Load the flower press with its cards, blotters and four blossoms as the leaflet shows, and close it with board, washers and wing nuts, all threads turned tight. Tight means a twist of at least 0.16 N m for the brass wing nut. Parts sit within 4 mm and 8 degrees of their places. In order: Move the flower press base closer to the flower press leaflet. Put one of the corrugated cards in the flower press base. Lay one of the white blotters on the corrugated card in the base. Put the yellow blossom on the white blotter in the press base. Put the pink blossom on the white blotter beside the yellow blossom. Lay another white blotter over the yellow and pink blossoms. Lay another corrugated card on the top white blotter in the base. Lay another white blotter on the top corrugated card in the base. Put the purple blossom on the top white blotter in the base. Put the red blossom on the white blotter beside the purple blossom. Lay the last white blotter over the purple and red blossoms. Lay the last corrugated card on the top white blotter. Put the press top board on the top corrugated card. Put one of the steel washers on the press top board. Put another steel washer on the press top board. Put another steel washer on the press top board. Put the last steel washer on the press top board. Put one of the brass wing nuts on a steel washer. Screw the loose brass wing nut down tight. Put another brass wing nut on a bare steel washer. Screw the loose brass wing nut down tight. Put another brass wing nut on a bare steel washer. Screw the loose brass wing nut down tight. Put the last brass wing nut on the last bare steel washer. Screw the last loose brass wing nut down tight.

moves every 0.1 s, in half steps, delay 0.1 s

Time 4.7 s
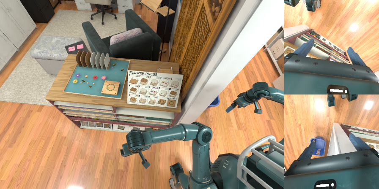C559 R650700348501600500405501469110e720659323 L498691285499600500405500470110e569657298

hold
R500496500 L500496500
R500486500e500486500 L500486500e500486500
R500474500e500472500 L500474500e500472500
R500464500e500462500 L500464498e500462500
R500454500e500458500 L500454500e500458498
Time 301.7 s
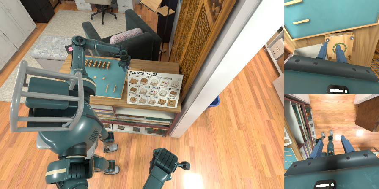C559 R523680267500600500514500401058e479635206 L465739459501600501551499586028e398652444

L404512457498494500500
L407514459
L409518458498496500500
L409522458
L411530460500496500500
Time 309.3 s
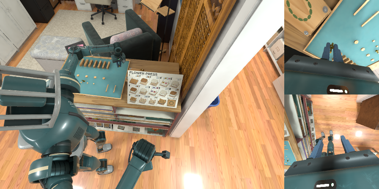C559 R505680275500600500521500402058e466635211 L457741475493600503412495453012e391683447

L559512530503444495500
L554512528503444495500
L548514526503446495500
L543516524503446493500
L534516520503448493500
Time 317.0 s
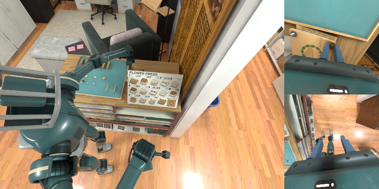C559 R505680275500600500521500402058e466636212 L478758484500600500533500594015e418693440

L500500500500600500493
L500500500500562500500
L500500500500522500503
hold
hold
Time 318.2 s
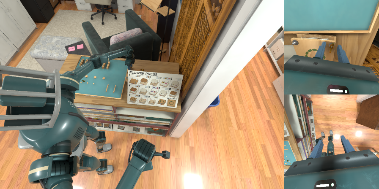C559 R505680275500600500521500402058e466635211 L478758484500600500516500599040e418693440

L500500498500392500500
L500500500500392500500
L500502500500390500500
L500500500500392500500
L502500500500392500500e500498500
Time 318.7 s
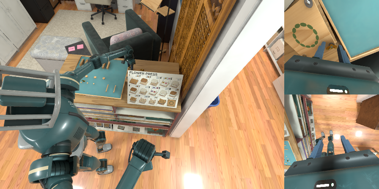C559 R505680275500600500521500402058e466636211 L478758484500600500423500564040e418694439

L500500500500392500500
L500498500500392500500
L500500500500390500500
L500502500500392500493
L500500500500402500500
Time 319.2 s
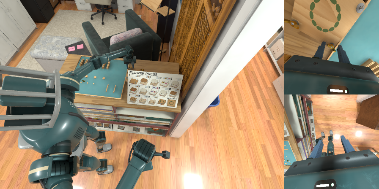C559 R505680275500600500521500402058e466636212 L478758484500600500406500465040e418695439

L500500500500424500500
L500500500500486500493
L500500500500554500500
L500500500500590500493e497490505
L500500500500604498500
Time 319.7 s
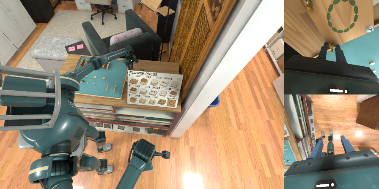C559 R505680275500600500521500402058e466636212 L478758484500600500411500453021e418695439

L500500500500608500493
L500500500500610500500
L500500500500610500500
L500500500500610500500
L500500500500608500500
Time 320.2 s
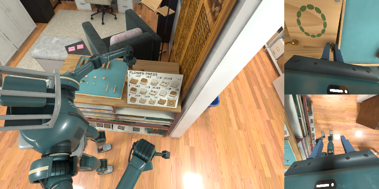C559 R505680275500600500521500402058e466636212 L478758484500600500415500553013e418694439

L500500500500608500500
L500500500500608500503
L500500500500608500500
L500500500500608500500
L500500500500608500497e498490502
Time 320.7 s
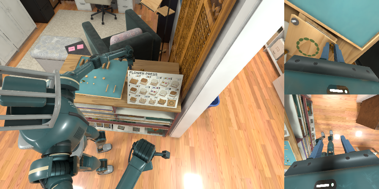C559 R505680275500600500521500402058e466636212 L478758484500600500502500600016e418694440

L502500500500608500500
L500498500500592500526
L500500500500516500500
L500500500500434500500
L500500500500398500500
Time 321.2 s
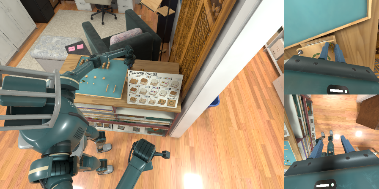C559 R505680275500600500521500402058e466636211 L478758484500600500554500584029e418693440

L500500500500392500500
L500500500500392500500
L500500500500390500500
L500500500500392500500e500498502
L500500500500392500500
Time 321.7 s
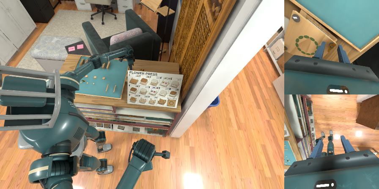C559 R505680275500600500521500402058e466636211 L478758484500600500455500589040e418693440

L500500500500392500500
L500500498498392500500
L500500500500392500500
L500500500500392500500
L500500500500392500500
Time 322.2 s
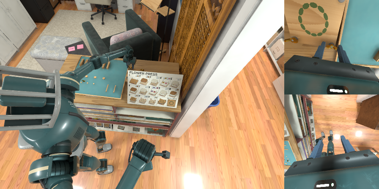C559 R505680275500600500521500402058e466636211 L478758484500600500400500506040e418695439

L500500500500394500493
L500500500500402500500e500498500
L500500500500416500493
L500500500500450500500
L500502498500482500493
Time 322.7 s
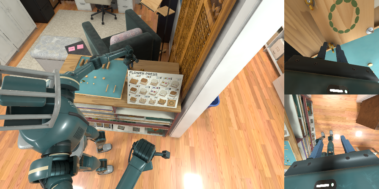C559 R505680275500600500521500402058e466635211 L478758484500600500432500427029e418695439

L500500500
L500500502500502500493
L500500500
L500500500500506500500
L500500500500536500500
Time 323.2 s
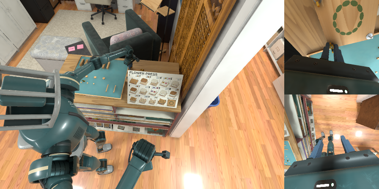C559 R505680275500600500521500402058e466635211 L478758484500600500434500425015e418695439

L500500500500570500497
L500500500500592500509
L500500500500602500500
L500500500500608500500
L500500500500610500500
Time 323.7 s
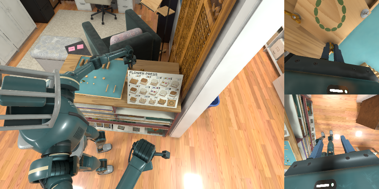C559 R505680275500600500521500402058e466635211 L478758484500600500400500492014e418695439

L500500500500608500500
L500500500500608500500
L500500500500608500500e499490504
L500500500500610500500
L500500500500608500500
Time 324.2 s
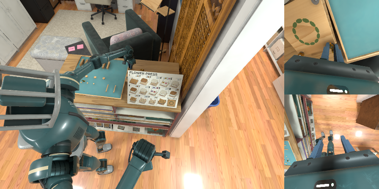C559 R505680275500600500521500402058e466635211 L478758484500600500444500583015e418693440

L500500500500608500500
L500500500500608500500
L500500500500608500500
L500498500500608500500
L502498500500592500525
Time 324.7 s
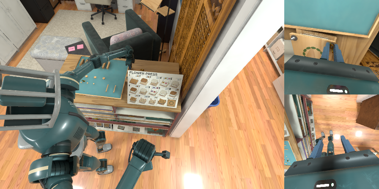C559 R505680275500600500521500402058e466635211 L478758484500600500543500590015e418693440

L502500500500514500500
L500500500500434500500
L498500500500398500500e494498503
L498500500500392500500
L500500500500392500500
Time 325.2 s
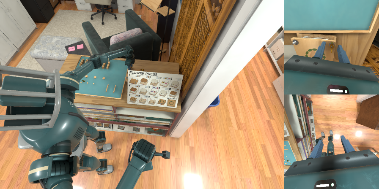C559 R505680275500600500521500402058e466636211 L478758484500600500516500599040e418693440

L502500498500392500500
L500500500500394500500
L500500500500392500500
L500500500498390500500
L500500500498392500500
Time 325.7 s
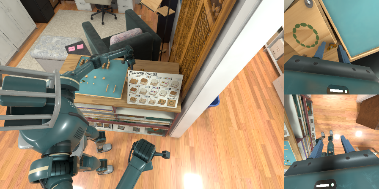C559 R505680275500600500521500402058e466636212 L478758484500600500423500564040e418694439

L500500500500392500500e500498502
L500500500500392500500
L500500502500392500500
L500502500500394500493
L500500500500402500500
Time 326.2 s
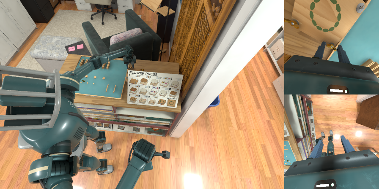C559 R505680275500600500521500402058e466636211 L478758484500600500406500466039e418695439

L500500500500422500493
L500500498500486500500
L500500498500554500493
L500500500500590500500
L500500500500604500493
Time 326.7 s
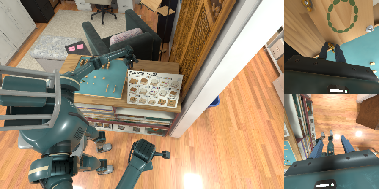C559 R505680275500600500521500402058e466636211 L478758484500600500412500453021e418695439

L500500500500610500500e499490504
L500500502500608500500
L500500502500608500500
L500500502502608500500
L500500500502608500500
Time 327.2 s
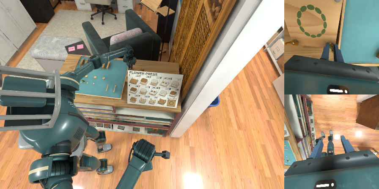C559 R505680275500600500521500402058e466636212 L478758484500600500415500552014e418694440

L500500500500608500500
L500500500498610500500
L500500500500608500500
L500500500500608500500
L500500500500608500500
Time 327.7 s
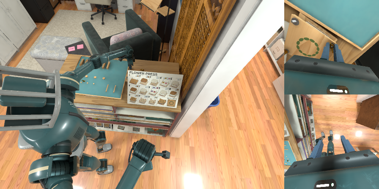C559 R505680275500600500521500402058e466636212 L478758484500600500502500600014e418693440

L502500500500608500500e498490500
L502500500500600500500
L500500500500562500500
L500500500500522500500
hold
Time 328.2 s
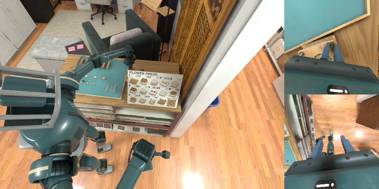C559 R505680275500600500521500402058e466636212 L478758484500600500573500568014e418692440

hold
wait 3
L502500500
hold
hold
hold
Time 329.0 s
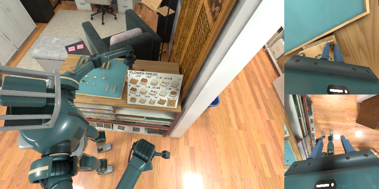C559 R505680275500600500521500402058e466636212 L478758484500600500573500568014e419692440

L500500500500454500526
L500498500500408500500
L500500500500394500500
L500500500500392500500
L500500500500392500500
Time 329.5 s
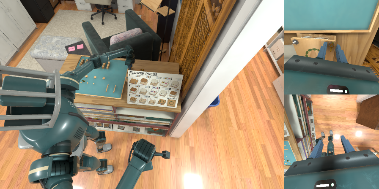C559 R505680275500600500521500402058e466636211 L479758484500600500517500599038e419693440

L500500500500390500500
L500500500500392500500
L498500500500392500500e498498502
L500500500500392500500
L500500500500392500500
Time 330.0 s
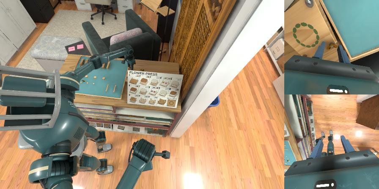C559 R505680275500600500521500402058e466635212 L478758484500600500423500564040e418693439

L500502498498392500500
L500500500500392500500
L500500500500392500500
L500500500500394500493
L500500500500402500500e500498502
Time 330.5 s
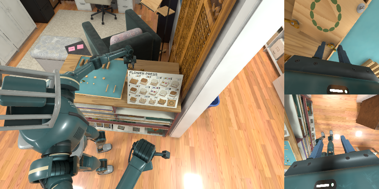C559 R505680275500600500521500402058e466635211 L478758484500600500406500465039e419695439

L500500500500424500493
L500500500500488500500
L500500500500554500493
L500500500500590500500
L500500500500602500493
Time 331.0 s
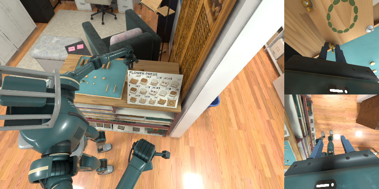C559 R505680275500600500521500402058e466635211 L478758484500600500411500454021e419695439

L500500500500608500500
L500500500500610500500
L500500500500610500500
L502500502500608500500
L502500502500608500500
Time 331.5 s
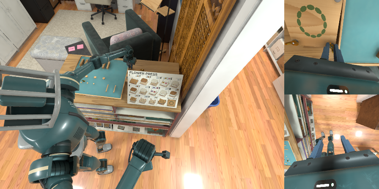C559 R505680275500600500521500402058e466635211 L478758484500600500415500553014e419694439

L502500500500606498500e497492505
L500500500500610498500
L500500500500610500500
L502500500500608500500
L502500498500608500500
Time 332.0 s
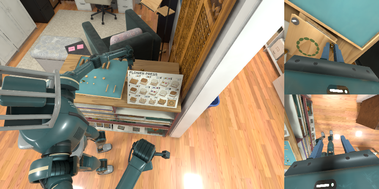C559 R505680275500600500521500402058e466636212 L478758484500600500502500600014e419693440

L502500498500610500500
L500500498500594500526
L500500498500516500500
L500500498500436500500
L500500500500398500500e498498500
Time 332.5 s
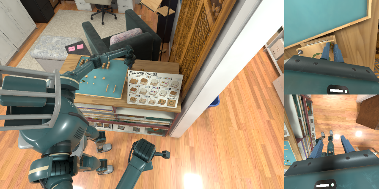C559 R505680275500600500521500402058e466636211 L479758484500600500554500584014e418693440

L498500502500392500500
L498500502500390500500
L500500500500390500500
L500500498500392500500
L500500498498390500500
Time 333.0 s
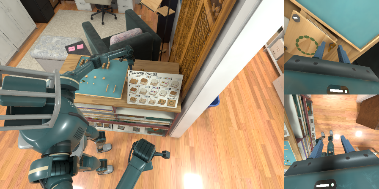C559 R505680275500600500521500402058e466636211 L479758484500600500455500589040e418694440

L500500500498392500500
L500500502500392500500e500498500
L500500500500392502500
L500498500500392500500
L500500500500394500500
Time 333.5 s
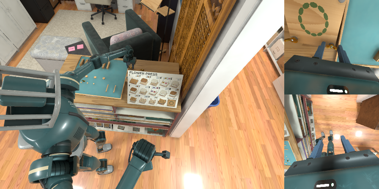C559 R505680275500600500521500402058e466635211 L479758484500600500400500506040e419694439

L500502500500392500493
L502500500500400500500
L500500500500416500493
L500500500500450500493
L498500500500484500493
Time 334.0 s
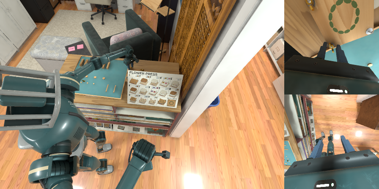C559 R505680275500600500521500402058e466636211 L479758484500600500432500427027e419695438

L500500500500498500493
L500500500500500500493
L500500500500500500495
hold
hold
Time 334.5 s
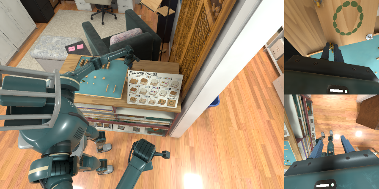C559 R505680275500600500521500402058e466636211 L478758484500600500435500424015e419695439

L500500500500538500500
L500500500500576500500e499492504
L500500500500594500500
L500500500500604500500
L500500500500608500500
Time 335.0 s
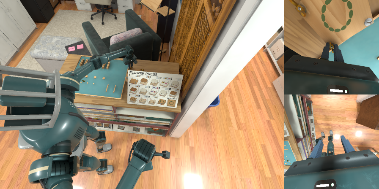C559 R505680275500600500521500402058e466636212 L478758484500600500404500472015e419694439

L500500500500610500500
L500500500500610500500
L500500500500610500500
L502500500500608500500
L502500500500608500500e498490502
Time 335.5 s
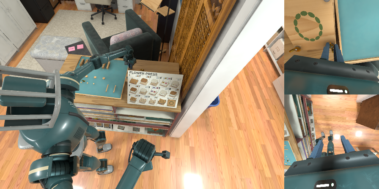C559 R505680275500600500521500402058e466636212 L478758484500600500428500569015e419694439

L502500500500608498500
L502500500500610498500
L502500500500610500500
L502500498500608500500
L500500498500608500500
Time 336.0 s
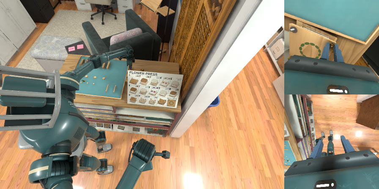C559 R505680275500600500521500402058e466636212 L478758484500600500523500597015e418693440

L500500498500594500525
L500500498500516500500
L500500500500434500500
L498500500500398500500
L500500500500390500500e498498500
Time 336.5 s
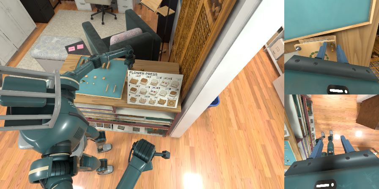C559 R505680275500600500521500402058e466636212 L479758484500600500537500593040e418693440

L500500502500390500500
L500500500500392500500
L500500500498390500500
L500500500498392500500
L500500500500392500500
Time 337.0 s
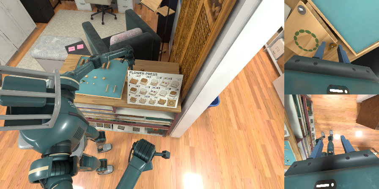C559 R505680275500600500521500402058e466636211 L479758484501600500437501578040e419694439

L498500500500392502500
L500500500500390500500e500498502
L502500500500392500500
L500498500500392500500
L500500500500392500493
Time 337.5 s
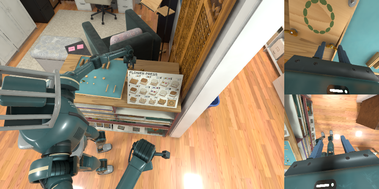C559 R505680275500600500521500402058e466636211 L479758484500600500401500486040e419694439

L498502500500402500500
L500500500500422500500
L500500500500488500493
L500500500500554500500
L500500500500584500493
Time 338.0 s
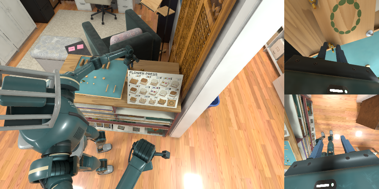C559 R505680275500600500521500402058e466636211 L478758484500600500421500439026e419695439

L500500498500596500500
L500500500500598500493
L500500500500596500500e501490504
L500500500500598500500
L500500500500598500500
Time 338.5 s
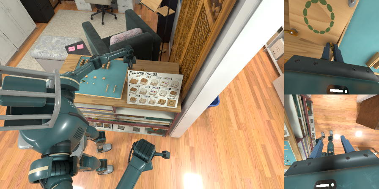C559 R505680275500600500521500402058e466635211 L478758484500600500403500525013e418694439

L500500500500598500500
L500500500500596500500
L502500500500596500500
L502500500500596500500
L502500500500598498500
